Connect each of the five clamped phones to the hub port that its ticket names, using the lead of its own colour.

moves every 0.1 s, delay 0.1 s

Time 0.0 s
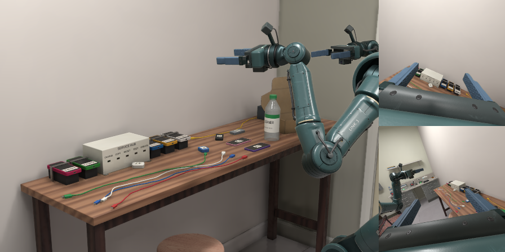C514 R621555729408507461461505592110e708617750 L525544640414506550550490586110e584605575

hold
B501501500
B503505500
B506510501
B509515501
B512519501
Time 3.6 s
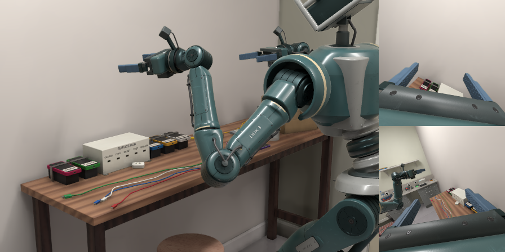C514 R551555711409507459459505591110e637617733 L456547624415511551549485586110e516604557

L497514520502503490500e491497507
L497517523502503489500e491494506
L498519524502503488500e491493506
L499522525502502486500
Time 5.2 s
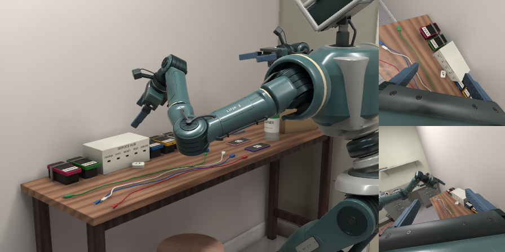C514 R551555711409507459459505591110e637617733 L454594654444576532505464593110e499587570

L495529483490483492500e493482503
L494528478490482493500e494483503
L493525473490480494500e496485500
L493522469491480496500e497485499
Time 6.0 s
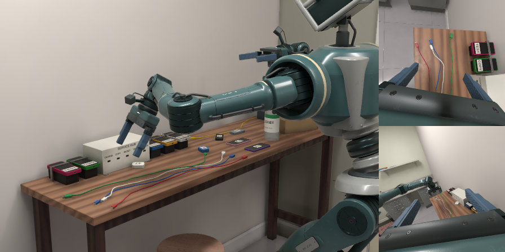C514 R551555711409507459459505591110e637617733 L448615631454586477446493584110e495573571

L495507464492482502500e499489499
L495505466492483503500e500490497
L496504466492484503500e500492498
L497502469493485503500e500492498
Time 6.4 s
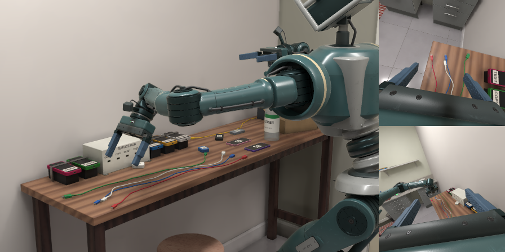C514 R551555711409507459459505591110e638617733 L446618615461580455425500566110e494568570

L498500473494487504500e500492498
L498500476495489503500e500493498
L499500479496490502500e501495497
L499499482496492503500e501496497
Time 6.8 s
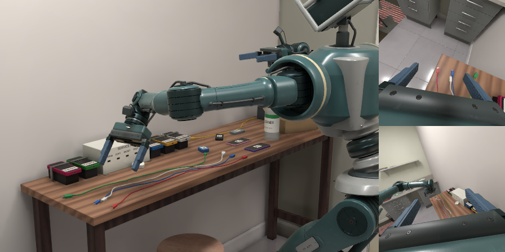C514 R551555711409507459459505591110e637617733 L444619603467574442413501550110e495565569

L499499487497494502500e500496499
L500500492498496501500
L500500496499498501500
hold
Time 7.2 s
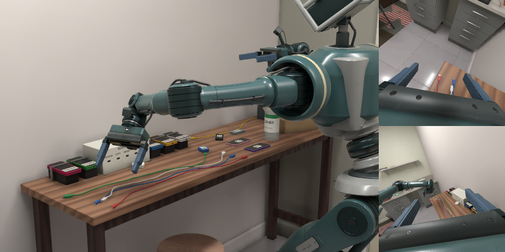C514 R551555711409507459459505591110e637617733 L444618598470571436409500542110e495563568

hold
L500500500
hold
L501500501500500500460
L503502506500499500460
L505507512500499500460
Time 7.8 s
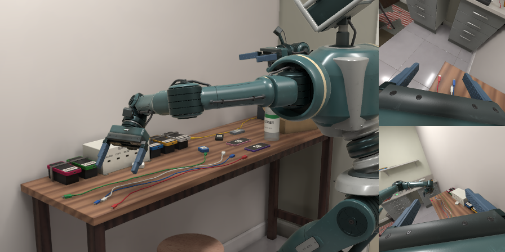C514 R551555711409507459459505591110e637617733 L445618598470571436409500542103e495564568

L506516516499498500460
L507525517499497500460
L505531513500498500460
L503532506501498500460
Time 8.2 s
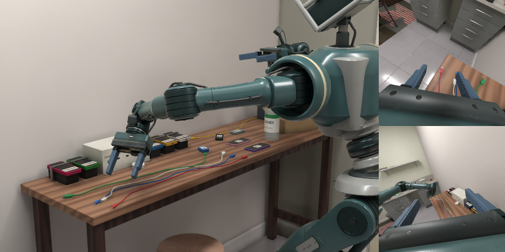C514 R551555711409507459459505591110e637617733 L447627605473570434408500539067e493566575

L501526501500498500460
L499517498
L499508498
hold
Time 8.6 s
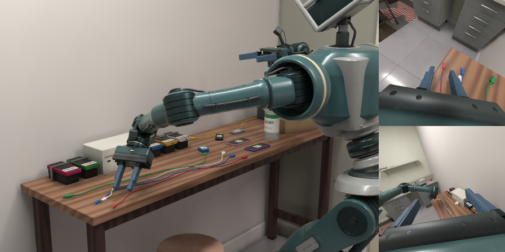C514 R551555711409507459459505591110e637617733 L447637605474570434407500537031e492571579

hold
hold
L496501495
L492504489
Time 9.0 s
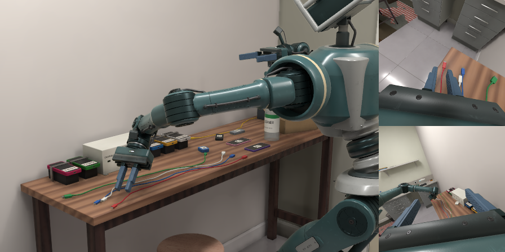C514 R551555711409507459459505591110e637617733 L447637605474570434407500537023e492571579

L489511484501501499500
L488516483
L492515488
L497512495
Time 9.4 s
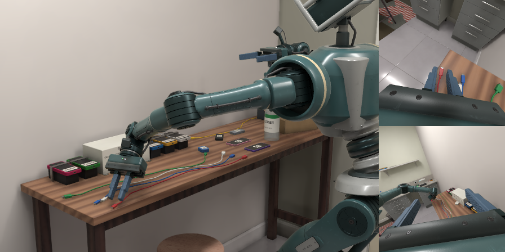C514 R551555711409507459459505591110e637617733 L442642598474571435407501538023e493572576

L499506500
L500502500
hold
hold
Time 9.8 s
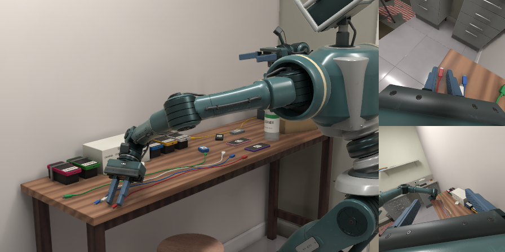C514 R551555711409507459459505591110e637617733 L442644598474571435407500538023e493573577

hold
L499502500500501500500
L499505500500501501500
L500506500
L500500500
